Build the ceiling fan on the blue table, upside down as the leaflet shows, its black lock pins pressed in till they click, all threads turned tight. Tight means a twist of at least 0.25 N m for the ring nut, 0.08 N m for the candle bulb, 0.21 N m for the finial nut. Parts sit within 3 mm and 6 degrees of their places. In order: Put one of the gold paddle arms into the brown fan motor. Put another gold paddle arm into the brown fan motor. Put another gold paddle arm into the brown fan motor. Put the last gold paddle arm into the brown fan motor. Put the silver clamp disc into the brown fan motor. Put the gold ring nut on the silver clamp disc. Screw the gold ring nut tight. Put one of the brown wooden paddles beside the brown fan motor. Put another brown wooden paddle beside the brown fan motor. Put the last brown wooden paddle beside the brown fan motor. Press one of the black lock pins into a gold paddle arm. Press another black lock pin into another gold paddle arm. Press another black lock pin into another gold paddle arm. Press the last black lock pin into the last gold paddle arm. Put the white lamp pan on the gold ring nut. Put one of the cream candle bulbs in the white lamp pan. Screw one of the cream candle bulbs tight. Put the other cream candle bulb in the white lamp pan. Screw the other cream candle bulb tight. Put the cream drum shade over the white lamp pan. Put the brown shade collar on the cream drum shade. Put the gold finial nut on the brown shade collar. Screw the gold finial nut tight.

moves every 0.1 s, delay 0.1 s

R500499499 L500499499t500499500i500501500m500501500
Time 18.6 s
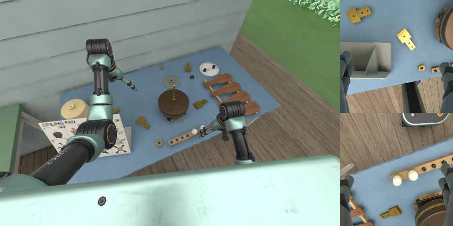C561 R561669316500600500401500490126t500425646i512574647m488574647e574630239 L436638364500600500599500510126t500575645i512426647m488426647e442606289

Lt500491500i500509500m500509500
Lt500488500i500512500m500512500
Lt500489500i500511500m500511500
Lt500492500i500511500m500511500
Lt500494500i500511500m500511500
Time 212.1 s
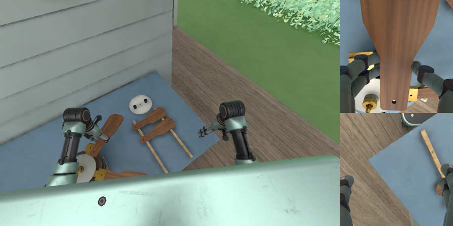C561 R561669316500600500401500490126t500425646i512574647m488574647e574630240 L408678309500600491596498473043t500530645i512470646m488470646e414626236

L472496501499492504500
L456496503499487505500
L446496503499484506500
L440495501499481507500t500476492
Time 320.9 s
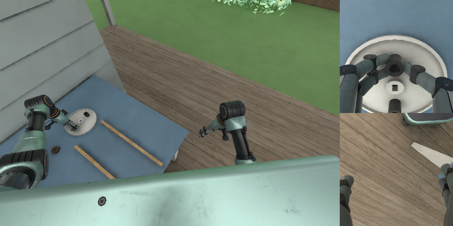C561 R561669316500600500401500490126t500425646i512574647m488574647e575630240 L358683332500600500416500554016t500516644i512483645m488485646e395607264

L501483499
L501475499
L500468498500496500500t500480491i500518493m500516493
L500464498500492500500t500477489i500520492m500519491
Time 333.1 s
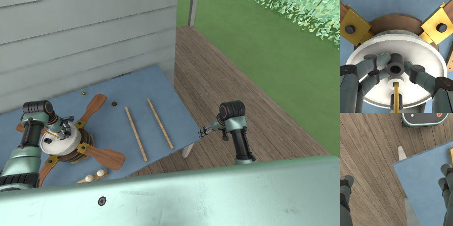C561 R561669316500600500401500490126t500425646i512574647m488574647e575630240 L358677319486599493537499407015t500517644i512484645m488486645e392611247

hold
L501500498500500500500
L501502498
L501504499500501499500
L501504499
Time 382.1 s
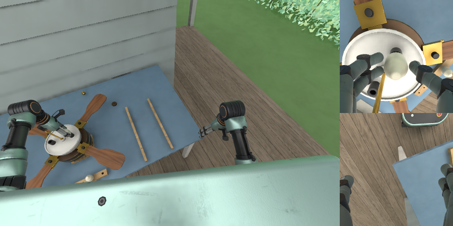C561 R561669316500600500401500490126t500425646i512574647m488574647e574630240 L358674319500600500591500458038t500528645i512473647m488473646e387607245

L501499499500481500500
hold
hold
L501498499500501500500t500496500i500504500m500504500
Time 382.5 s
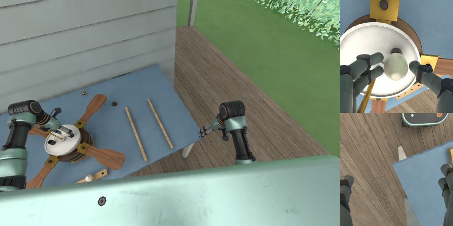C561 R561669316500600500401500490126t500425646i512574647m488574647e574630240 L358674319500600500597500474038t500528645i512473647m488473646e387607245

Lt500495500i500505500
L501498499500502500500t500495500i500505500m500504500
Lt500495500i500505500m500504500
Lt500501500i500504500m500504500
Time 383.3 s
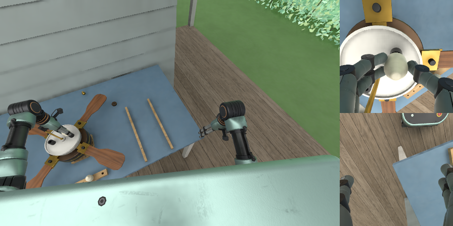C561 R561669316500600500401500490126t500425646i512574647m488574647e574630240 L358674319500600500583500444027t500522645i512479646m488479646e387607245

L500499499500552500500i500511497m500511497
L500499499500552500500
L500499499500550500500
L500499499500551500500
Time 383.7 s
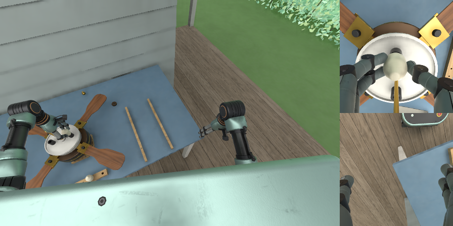C561 R561669316500600500401500490126t500425646i512574647m488574647e574630240 L358674319500600500520500402026t500522645i512479646m488479646e387607245

L500499499500550500500
L500499499500550500500
L500499500500547500500
L501499500500530500500
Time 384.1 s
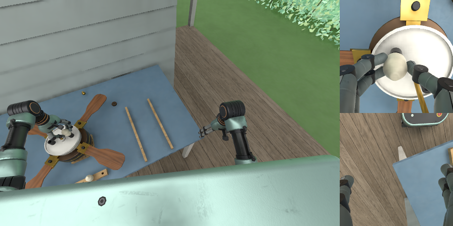C560 R561669316500600500401500490126t500425646i512574647m488574647e574630240 L357674319500600500448500414026t500522645i512479646m488479646e387607245

L501499500500511501500
hold
L501499499500500500500
hold
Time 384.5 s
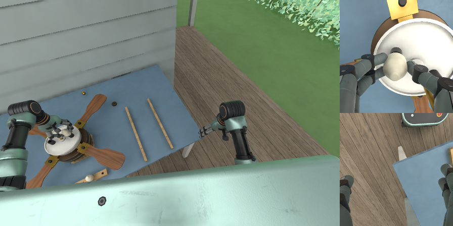C560 R561669316500600500401500490126t500425646i512574647m488574647e574630240 L358674319500600500441500420026t500522645i512479646m488479646e387607245

hold
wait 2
L500499500500499500500t500488496i500509497m500509497
L500499500500498500500t500496499i500504499m500503499
L500499500501498500500t500501500i500499500m500499500
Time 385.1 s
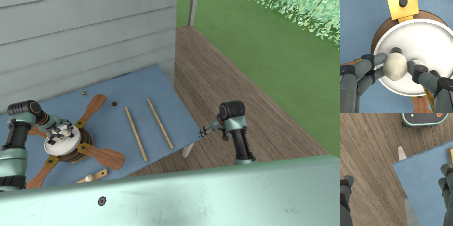C560 R561669316500600500401500490126t500425646i512574647m488574647e574630240 L357674319500600500442500418026t500522645i512479647m488479646e387607246

L501499500501496500500t500502500i500498500m500498500
L501499499500484500500t500503500i500497500m500497500
L501499499500470500500t500503500i500496500m500496500
L501499499500464500500t500504500i500496500m500496500
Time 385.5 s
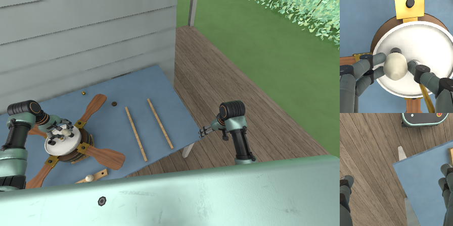C561 R561669316500600500401500490126t500425646i512574647m488574647e575630240 L358674319500600500464500407033t500525645i512476647m488476646e387607245

L501498498500463500500i500497500
L502498498500463500500
L501499499500465500500
L501499499500479500500
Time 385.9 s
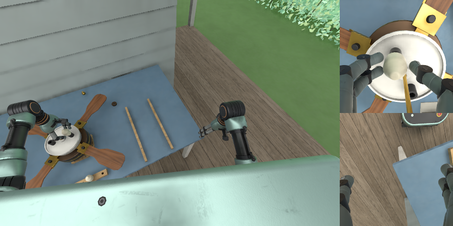C561 R561669316500600500401500490126t500425646i512574647m488574647e574630240 L358674319500600500518500402039t500528645i512473647m488473646e387607245

L501499499500493500500
hold
hold
L501498499t500496500i500504500m500504500
L501498499501501500500t500495500i500505500m500505500
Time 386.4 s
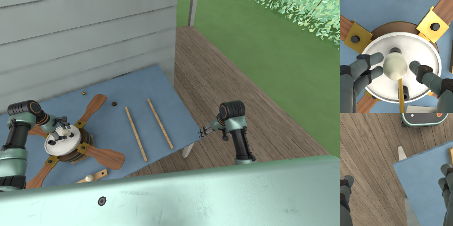C561 R561669316500600500401500490126t500425646i512574647m488574647e574630240 L358674319500600500524500403038t500528645i512473647m488473646e387607245

Lt500495500i500505500
L501498499500501500500t500495500i500505500m500505500
Lt500499500i500501500m500501500
L501499499500502500500t500494498i500505498m500504499
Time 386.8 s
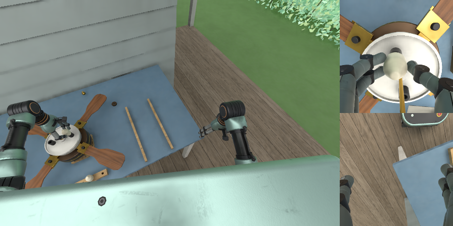C561 R561669316500600500401500490126t500425646i512574647m488574647e574630240 L358674319500600500523500403029t500523646i512478647m488478647e387607245

L501499499500507500500t500489496i500509497m500508497
L501499499500512500500t500485494i500511496m500511496
L501498499500513500500t500486495m500510497
L501498500500514500500t500485495i500511497m500510497
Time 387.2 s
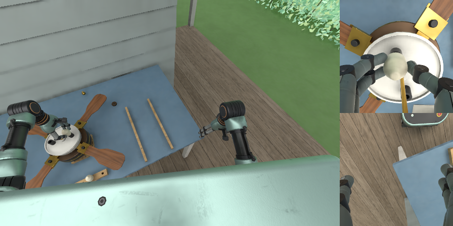C560 R561669316500600500401500490126t500425646i512574647m488574647e574630240 L358674319500600500511500401026t500522645i512479646m488479646e387607245

L500498500501514501500
L501499500501514501500
L501499500500514500500
L500498501500513500500
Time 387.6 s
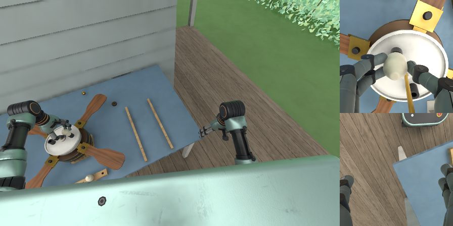C560 R561669316500600500401500490126t500425646i512574647m488574647e574630240 L358674319500600500490500400025t500522645i512479646m488480646e387607245

L500498501501508500500
L501498501501504500500
hold
hold
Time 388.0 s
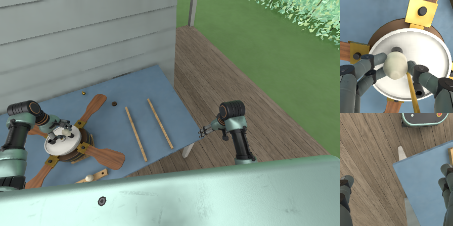C560 R561669316500600500401500490126t500425646i512574647m488574647e574630240 L358674319500600500481500402025t500522645i512479646m488481646e387607245

L501498501501497500500
L501498501501493500500
L501498502500491500500
L501498501500492500500
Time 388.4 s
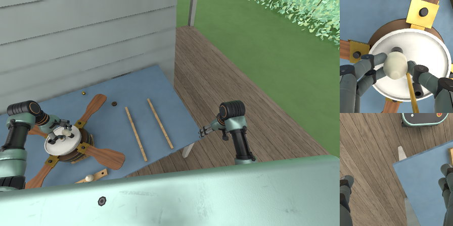C560 R561669316500600500401500490126t500425646i512574647m488574647e574630240 L358674319500600500488500401025t500522645i512479646m488481646e387607246

L501498500501495500500
hold
Lt500490497i500509498m500505499
hold
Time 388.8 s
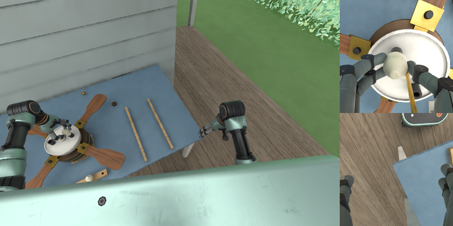C561 R561669316500600500401500490126t500425646i512574647m488574647e575630240 L358674319500600500495500400025t500522645i512479646m488480646e387607245

Lt500493498i500507498m500504499
Lt500497499i500502499m500502499
Lt500501500i500499500m500499500
Lt500502500i500498500m500498500
Lt500503500i500497500m500497500
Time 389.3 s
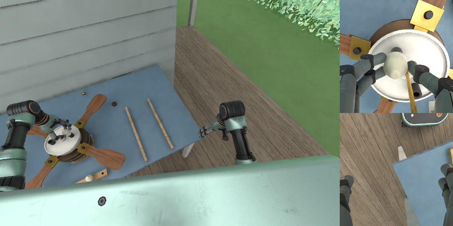C561 R561669316500600500401500490126t500425646i512574647m488574647e575630240 L358674319500600501494501400029t500524645i512477647m488479646e387607245

Lt500503500i500496500m500496500
Lt500507500i500493500m500492500
Lm500493500
hold
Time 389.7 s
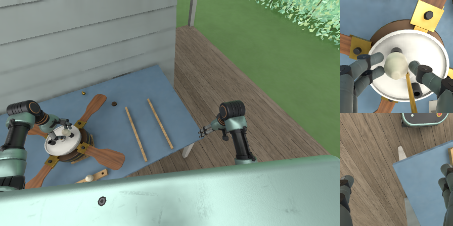C561 R561669316500600500401500490126t500425646i512574647m488574647e574630240 L358674319500600501494501400042t500530645i512471647m488472646e387607245

Lm500497500
hold
L501498499
L501497499
L501495499
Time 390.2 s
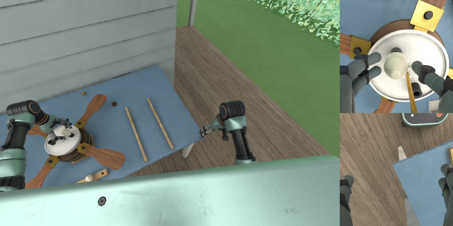C561 R561669316500600500401500490126t500425646i512574647m488574647e574630240 L358673319500600501494501400046t500532645i512470647m488469646e387607245

L501493499
L501484499
L501474499
L502461498499501501500
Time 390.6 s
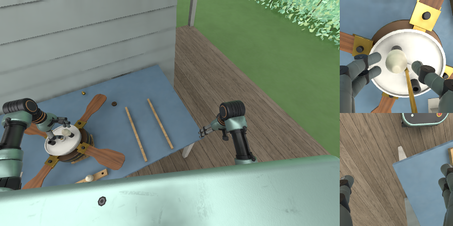C561 R561669316500600500401500490126t500425646i512574647m488574647e574630240 L358667319500600501494501400046t500532645i512470647m488469646e384605244

L504454494499504501500
L514464482498514501500
L524484469495523502500
L528506461493523501500
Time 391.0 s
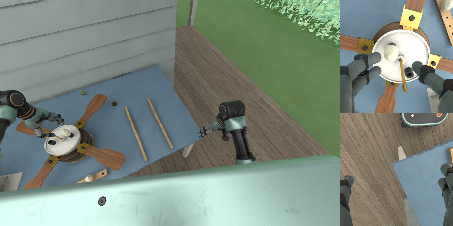C561 R561669316500600500401500490126t500425646i512574647m488574647e575630240 L363653312497600497475496403046t500532645i512469647m488469646e377597235

L526523458493518498500
L523532458493514497500
L521535458494512497500
L519536458496510498500
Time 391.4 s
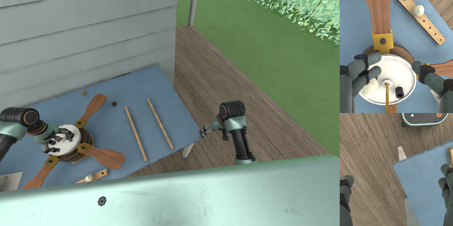C560 R561669316500600500401500490126t500425646i512574647m488574647e574630240 L373666294498599488453488413046t500532645i512469647m488469646e376596223

L516536459499508499500
L514537458501506499500
L513538459503505499500
L513538462505503499500
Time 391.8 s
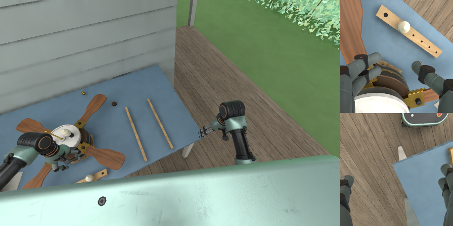C560 R561669316500600500401500490126t500425646i512574647m488574647e574630240 L379683277498599489444489418046t500532645i512469647m488469646e378594210

L513535466508501499500
L510527475508500499500
L508518483506499499500
L504509490
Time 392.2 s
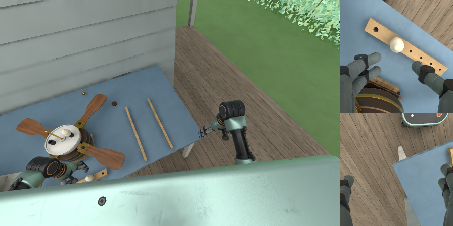C560 R561669316500600500401500490126t500425646i512574647m488574647e574630241 L383696266499600499444499417046t500532645i512470647m488469646e382593200

hold
L500500500
hold
L501501500t500502500i500497500m500498500
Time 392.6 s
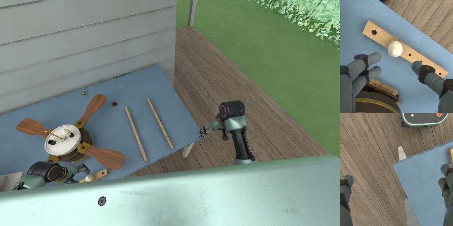C560 R561669316500600500401500490126t500425646i512574647m488574647e574630240 L384697265499600500444499417046t500532645i512469647m488469646e382593199

L501509499
L501520499i500498500
L501532500501500500500
L501538500
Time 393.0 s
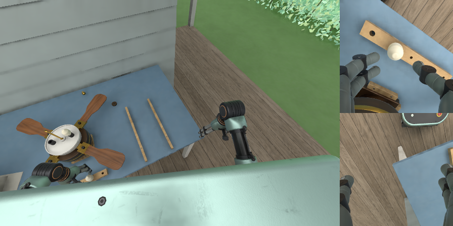C560 R561669316500600500401500490126t500425646i512574647m488574647e574630240 L383705265500600500444500417049t500534645i512467647m488468646e390602200

L501534500500500500500
L501525500
L501512500
hold
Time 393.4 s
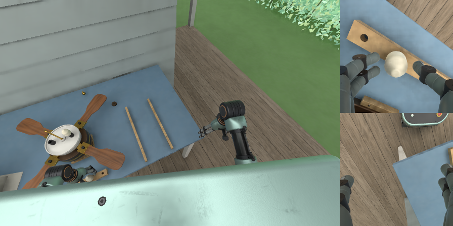C560 R561669316500600500401500490126t500425646i512574647m488574647e574630240 L384717265500600500444500417049t500534645i512467647m488467646e398611203

hold
hold
Lt500492500i500509500m500508500
Lt500488500i500512500m500512500
Lt500488500i500513500m500512500
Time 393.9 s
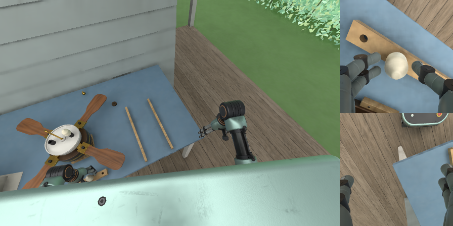C560 R561669316500600500401500490126t500425646i512574647m488574647e574630240 L384717265500600500444500417037t500527645i512474647m488473647e398611203

Lt500498499i500503499m500502499
Lt500493498i500506498m500505499
Lt500487496i500509497m500508498
Lt500485495i500511497m500511497
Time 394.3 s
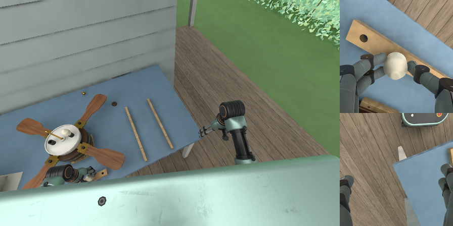C560 R561669316500600500401500490126t500425646i512574647m488574647e574630240 L384717265500600500444500417026t500522645i512479646m488479646e398611203

Li500511497
Lt500486495i500512496m500511496
Lm500511497
hold
hold
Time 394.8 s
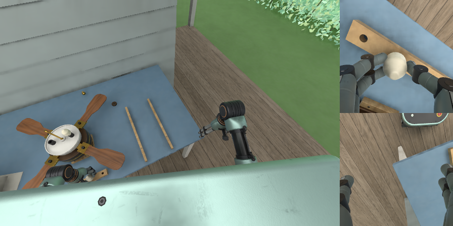C560 R561669316500600500401500490126t500425646i512574647m488574647e574630240 L384717265500600500444500417025t500521645i512479646m488479646e398611203

L501497499
L501493499
L501483499
L500474500
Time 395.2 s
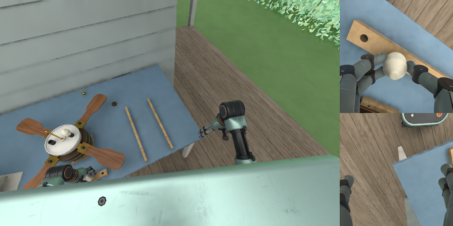C560 R561669316500600500401500490126t500425646i512574647m488574647e574630240 L384715265500600500444500417025t500521645i512479646m488479646e396609201

L499467500499498500500
L497464501496495500500
L492457505490487500500
L486453509485478501500
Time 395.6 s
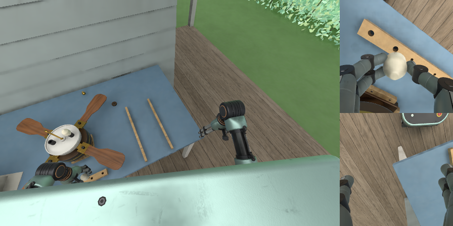C560 R561669316500600500401500490126t500425646i512574647m488574647e574630241 L383700266500600495449496414025t500521645i512479646m488479646e384598202

L477452514485470503500
L470452518486466506500
L466455519489464508500
L465457519493463511500
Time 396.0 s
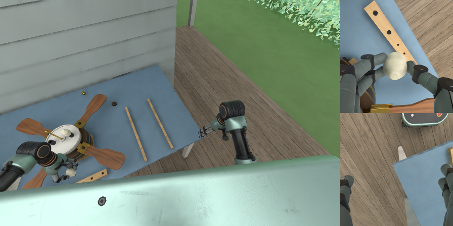C560 R561669316500600500401500490126t500425646i512574647m488574647e574630240 L372680272500597475493475404025t500521645i512479646m488479646e374590215

L465461519496464512500
L465464521499464512500
L466466523502463512500
L468469525504464511500
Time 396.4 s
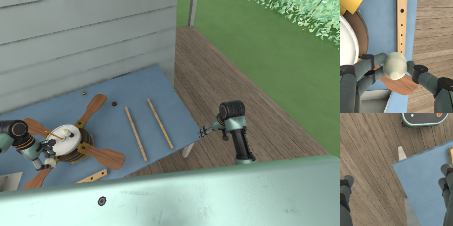C560 R561669316500600500401500490126t500425646i512574647m488574647e574630240 L356663281500595470549474417025t500521645i512479646m488479646e370585224

L469470529507464510500
L470472532510464509500
L473474535514465507500i500511497m500512496
L477478537516467504500
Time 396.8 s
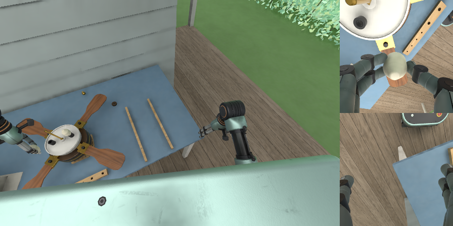C561 R561669316500600500401500490126t500425646i512574647m488574647e575630240 L342651295500598482588491454025t500521645i512479646m488479646e369583232

L484498531513474503500
L490521522509482502500
L496531512506491501500
L500532504
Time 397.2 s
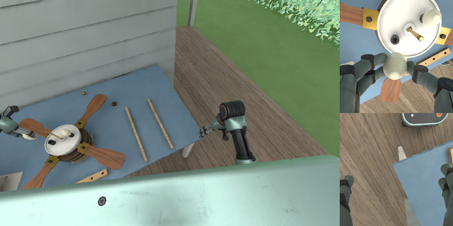C560 R561669316500600500401500490126t500425646i512574647m488574647e575630240 L335653308501600499599499487025t500521645i512479646m488479646e373590238

L502529499
L502523498
L501513499
L501504499
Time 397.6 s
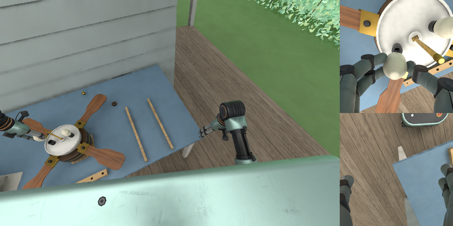C561 R561669316500600500401500490126t500425646i512574647m488574647e575630240 L335665308501600500599499487025t500521645i512479646m488479646e376595241

hold
hold
hold
L502500499499500501500
L504502499499499501500
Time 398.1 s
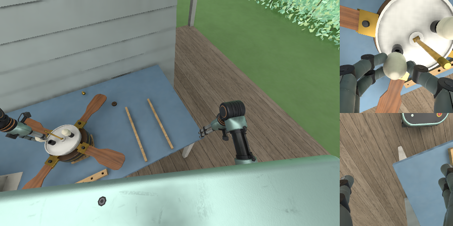C561 R561669316500600500401500490126t500425646i512574647m488574647e575630240 L335666308500600500599500487025t500521645i512479646m488479646e376595241

L504504499499499501500
L503504499
L503504499500500501500
L502504499
